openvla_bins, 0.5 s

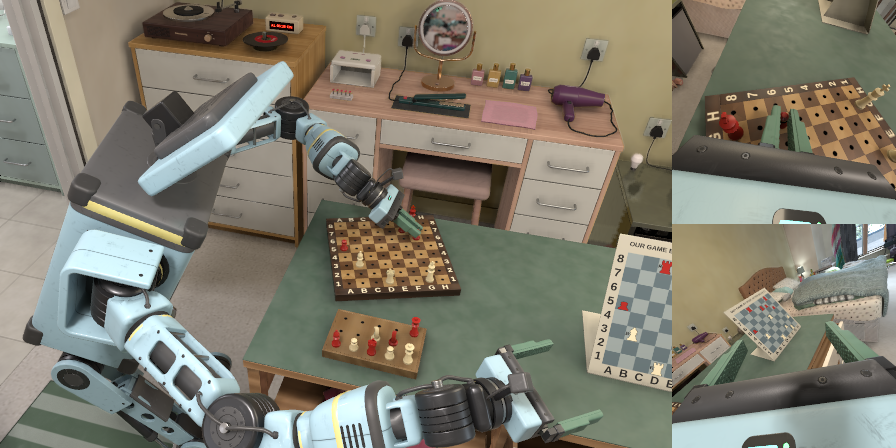R 340 231 835, 93 -13 34, 33 68 -65, 110. L 202 15 1432, 77 63 12, -34 56 -75, 11. Base. Camera 1848, 2 -80 -60

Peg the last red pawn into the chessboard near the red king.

128 128 128 128 128 128 255 128 124 125 127 128 129 61 128 128 128
